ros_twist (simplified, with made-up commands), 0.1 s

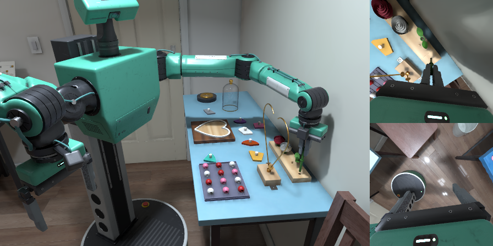R 344 -464 284, 0 0 -100, 0 -100 0, 110. L 730 202 123, 2 8 -100, 95 -30 -1, 7. Base. Camera 760 -679 654, -46 77 -45, 87 49 -5

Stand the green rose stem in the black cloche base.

right_twist: {linear: {x: 0.001, y: -0.004, z: -0.003}, angular: {x: 0.00, y: 0.00, z: 0.00}}
right_gripper: {position: 0.110}
left_twist: {linear: {x: -0.067, y: 0.086, z: 0.123}, angular: {x: 0.00, y: 0.00, z: 0.00}}
left_gripper: {position: 0.006}
cmd_vel: {linear: {x: 0.000, y: 0.000}, angular: {z: 0.00}}
